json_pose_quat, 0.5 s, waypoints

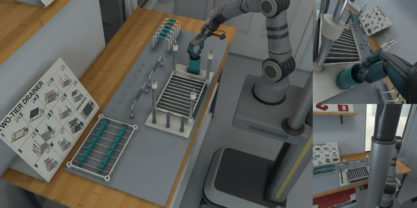R 436 -102 133, 0 3 -100, 77 64 1, 11, tips 12 26 105, 20 50 106, 5 51 105. Base. Camera 158 1127 1141, 25 -63 -74, -93 -36 0
{"arm": {"position": [0.436, -0.102, 0.133], "rotation": [0.008, -0.422, -0.906, -0.011], "gripper": 0.011, "thumb": [0.012, 0.026, 0.105], "index": [0.020, 0.050, 0.106], "middle": [0.005, 0.051, 0.105]}, "base": [0.000, 0.000, 0.000]}

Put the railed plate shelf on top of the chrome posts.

{"arm": {"gripper": 0.028, "thumb": [0.012, 0.018, 0.105], "index": [0.020, 0.060, 0.106], "middle": [0.005, 0.060, 0.106]}}
